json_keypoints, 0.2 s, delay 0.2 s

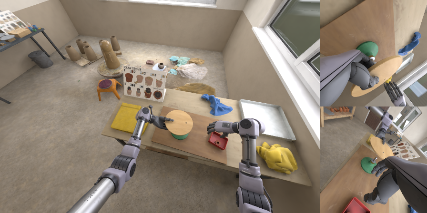R 520 -319 951, 0 0 -100, 27 96 0, 63, tips 15 8 124, 24 85 126, 5 86 126, -14 85 122, -36 85 110. L 578 -30 946, -1 -98 21, -9 21 97, 16, tips 16 -37 123, 22 -68 125, 5 -67 124, -12 -64 121, -36 -84 110. Base. Camera 230 9 1642, 55 8 -83, 14 -99 0
{"right": {"points": [519.6, -318.5, 1070.7, 508.8, -358.7, 950.9, 531.1, -279.2, 950.6], "thumb": [15.0, 7.9, 124.4], "index": [24.0, 85.3, 125.6], "middle": [5.0, 85.7, 125.7], "ring": [-14.2, 85.4, 122.0], "little": [-36.1, 85.3, 109.8]}, "left": {"points": [579.2, 87.2, 920.9, 576.8, -26.5, 962.9, 579.9, -33.8, 928.2], "thumb": [15.9, -37.2, 123.4], "index": [22.4, -68.5, 124.7], "middle": [5.0, -67.2, 123.8], "ring": [-12.3, -64.0, 120.6], "little": [-35.8, -83.8, 110.2]}, "base": [0.0, 0.0, 0.000]}

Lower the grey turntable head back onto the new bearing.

{"right": {"points": [516.6, -333.2, 1072.7, 505.8, -373.4, 952.8, 528.1, -293.7, 952.7], "thumb": [15.1, 7.8, 124.3], "index": [24.1, 85.4, 125.6], "middle": [5.0, 85.9, 125.7], "ring": [-14.2, 85.6, 122.0], "little": [-36.2, 84.6, 109.7]}, "left": {"points": [579.8, 52.7, 918.8, 578.2, -62.4, 954.3, 579.9, -66.7, 934.6], "thumb": [21.0, -76.2, 100.4], "index": [20.4, -40.5, 113.7], "middle": [5.0, -52.5, 118.0], "ring": [-11.4, -56.0, 118.0], "little": [-36.6, -83.5, 110.2]}}
